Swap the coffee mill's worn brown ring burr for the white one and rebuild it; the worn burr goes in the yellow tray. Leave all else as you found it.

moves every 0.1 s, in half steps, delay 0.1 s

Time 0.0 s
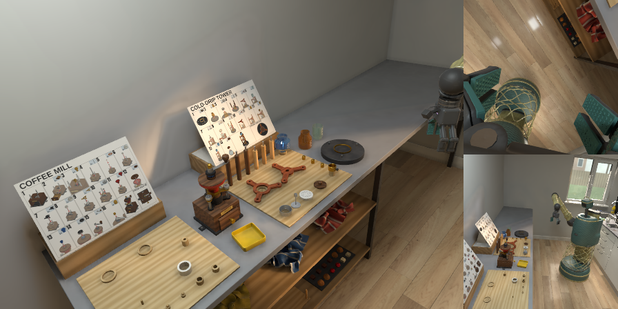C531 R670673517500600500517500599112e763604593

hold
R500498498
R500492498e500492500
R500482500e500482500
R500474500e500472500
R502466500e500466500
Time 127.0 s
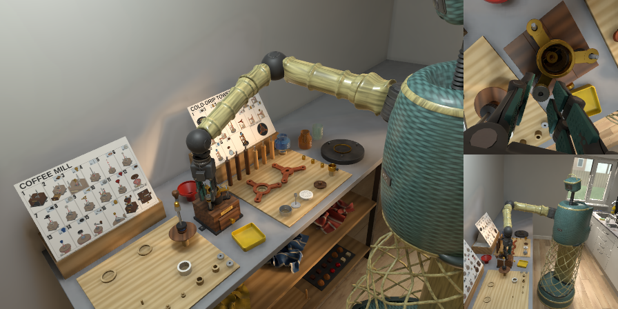C531 R456700507500600500599500483031e533611595

hold
hold
hold
R502500500500480500500
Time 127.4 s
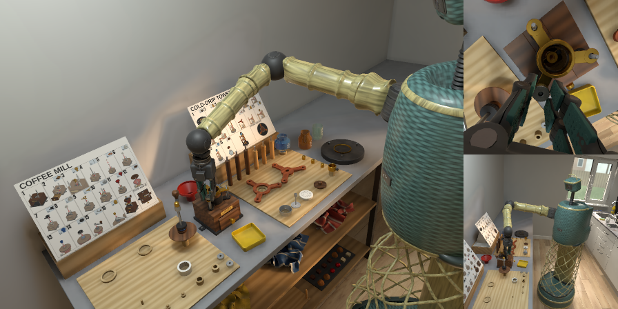C531 R456700507500600500599500483023e533611595

R502500500500440500500e500502500
R502500500500410500500e502508504
R502500500502398500500e500510502
R500500500502396498500
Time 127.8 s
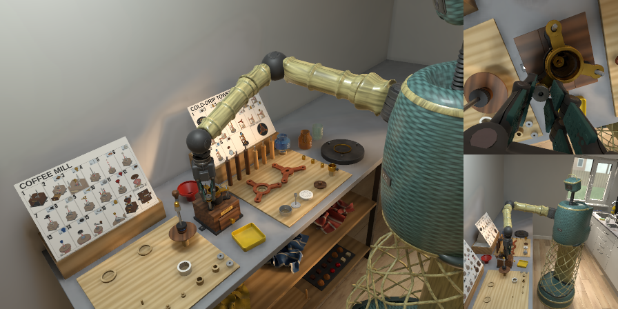C531 R456700507500600500598501521023e533612595

R500500498502396498500e500508502
R502500498500396500500
R502500500500396500500e500504500
R502500500502398498500e498506498
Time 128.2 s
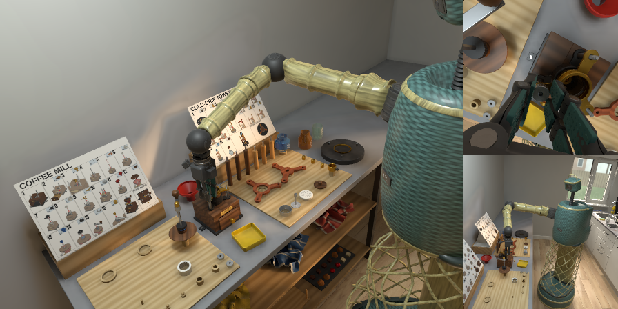C531 R456700507500600500554500584023e533613595

R502500498502398500500
R502500498500396500500e502506504
R500500500500396498500
R500500500502396498500e498506498
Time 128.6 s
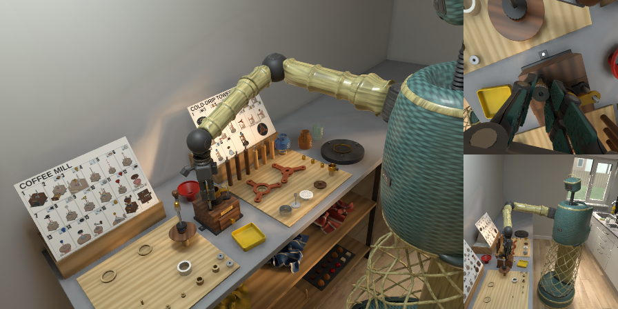C531 R456700507499600500481500598023e533614596

R502500498502396500500e500510502
R502500498500396500500
R502500498500396500500e500502500
R502500498502396500500e498506498
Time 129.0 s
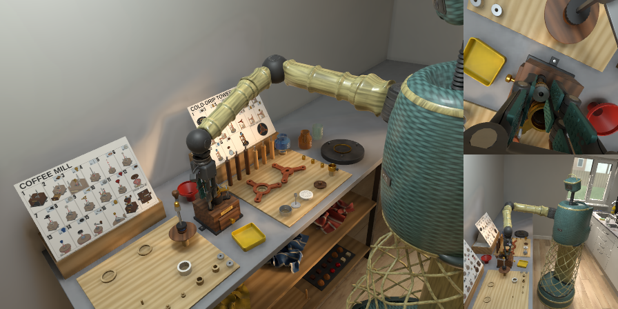C531 R456700507500600500418500557023e533615596

R502500498502396500500
R502500498500396498500e502506504
R502500498500396498500
R502500498502396500500e502506504
